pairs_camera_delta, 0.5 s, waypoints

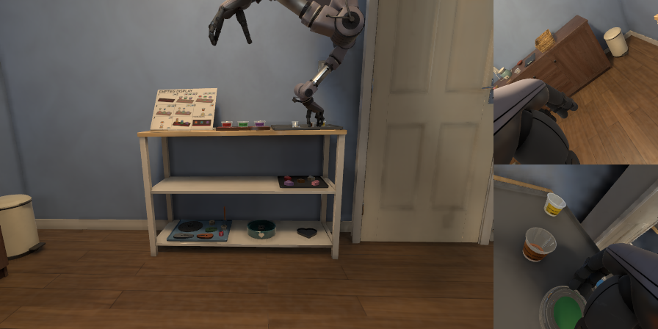R 399 -235 1546, 4 98 19, 89 -12 44, 53, tips 14 12 125, 23 79 125, 5 81 125, -12 42 56, -28 40 51. L -50 -408 859, 2 98 20, 100 -1 -3, 96, tips 15 12 123, 26 -105 124, 5 -106 125, -16 -106 122, -40 -102 103. Base. Camera 913, -2 -98 -20

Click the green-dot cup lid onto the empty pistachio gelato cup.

R: position x=-54 y=-34 z=+1 rotation rx=-0.1 ry=-6.1 rz=-1.3 grip=-14 thumb thumb_x=+1 thumb_y=+11 thumb_z=-1 index index_x=+0 index_y=-6 index_z=-1 middle middle_x=+0 middle_y=-5 middle_z=-1 ring ring_x=+0 ring_y=+0 ring_z=+0 little little_x=+0 little_y=+0 little_z=+0 | base forward=+0 left=+0 turn_left=+0.0
